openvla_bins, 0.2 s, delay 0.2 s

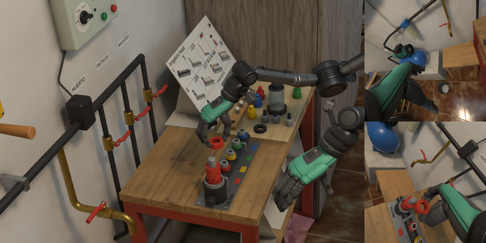R 100 55 1770, 10 84 54, -96 21 -16, 35, tips 14 22 124, 24 72 125, 6 71 125, -10 42 56, -22 42 51. L 276 167 1345, 12 84 54, 98 -18 7, 96, tips 15 12 123, 21 -106 124, 4 -106 125, -13 -107 122, -28 -104 102. Base. Camera 1970, -11 -83 -54

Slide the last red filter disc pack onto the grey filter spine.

127 133 128 128 127 128 52 128 128 128 128 128 128 128 128 128 128 128 128 128 128 128 128 128 128 128 128 128 255 128 128 128 128 128 128 128 128 128 128 128 128 128 128 128 128 128 128
